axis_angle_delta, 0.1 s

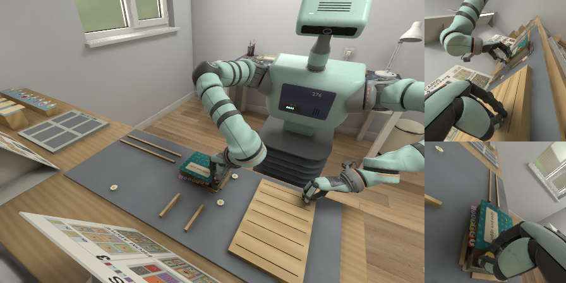R 539 -165 872, 0 -1 -100, -49 -87 1, 10, tips 23 29 103, 19 52 105, 5 51 104. L 480 98 859, 24 -34 -91, -51 76 -41, 0, tips 12 -38 99, 20 -40 103, 3 -36 103. Base. Camera 957 35 1345, -72 -38 -58, -48 88 2

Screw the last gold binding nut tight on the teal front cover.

right position: 0.1 -0.1 -0.3; rotation: 0.87 0.23 -0.44 0.3; gripper: 0.0; thumb: -0.2 2.4 -1.1; index: -0.1 -1.5 -0.5; middle: 0.0 -1.1 -0.5
left position: 0.1 -0.2 -0.4; rotation: 0.25 0.85 -0.47 0.3; thumb: -0.4 0.4 0.1; index: 0.0 0.2 -0.1; middle: -0.4 -0.6 0.4
base: 0.0 0.0 0.0
